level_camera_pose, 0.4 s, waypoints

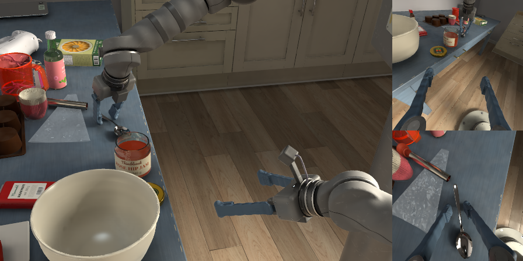R -217 672 1049, -26 91 33, 78 0 62, 30. L 125 620 694, -63 50 60, 69 0 72, 124. Camera 694, 3 56 83, 100 -5 0
R446668512474591533578500562030 L531655424437550560569500572124

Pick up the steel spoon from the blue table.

R453669516493597524597501526020 L531655424437549560569500572124
